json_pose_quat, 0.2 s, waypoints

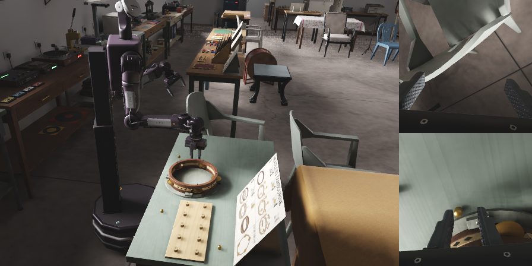R 389 -391 41, 0 0 -100, 86 -51 0, 32. L 399 319 195, 46 13 -88, -78 -41 -47, 110. Base. Camera 62 -1893 973, 20 87 -45, 98 -21 3
{"right": {"position": [0.389, -0.391, 0.041], "rotation": [0.000, -0.868, -0.497, 0.000], "gripper": 0.032}, "left": {"position": [0.399, 0.319, 0.195], "rotation": [0.184, -0.823, 0.513, -0.164], "gripper": 0.110}, "base": [0.000, 0.000, 0.000]}

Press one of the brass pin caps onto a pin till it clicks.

{"right": {"position": [0.389, -0.394, 0.024], "rotation": [-0.001, -0.868, -0.497, 0.000]}}
